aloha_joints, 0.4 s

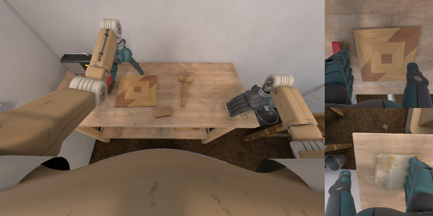R joints 10 45 79 -141 91 84, 443 -567 916, 1 -9 -100, -2 100 -9, 156, tips 0 -96 180, 43 93 184, 14 93 184, -14 93 184, -43 93 184. L joints 50 13 58 15 -107 98, 653 242 1036, 0 0 -100, 0 -100 0, 156, tips 0 97 180, 43 -93 183, 14 -93 183, -14 -93 183, -43 -93 183. Torso joints 691. Camera 85 -2 1571, 48 1 -88, 1 -100 0
[0.873, 0.233, 1.018, 0.267, -1.862, 1.704, 1.00, 0.000, 0.097, 0.180, 0.043, -0.093, 0.183, 0.014, -0.093, 0.183, -0.014, -0.093, 0.183, -0.043, -0.093, 0.183, 0.178, 0.792, 1.377, -2.453, 1.580, 1.463, 1.00, 0.000, -0.096, 0.180, 0.043, 0.093, 0.184, 0.014, 0.093, 0.184, -0.014, 0.093, 0.184, -0.043, 0.093, 0.184, 0.691]

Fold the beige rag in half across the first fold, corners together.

[0.873, 0.233, 1.018, 0.268, -1.862, 1.704, 1.00, 0.000, 0.097, 0.180, 0.043, -0.093, 0.183, 0.014, -0.093, 0.183, -0.014, -0.093, 0.183, -0.043, -0.093, 0.183, 0.189, 0.801, 1.378, -2.428, 1.596, 1.466, 1.00, 0.000, -0.097, 0.180, 0.043, 0.093, 0.184, 0.014, 0.093, 0.184, -0.014, 0.093, 0.184, -0.043, 0.094, 0.184, 0.691]
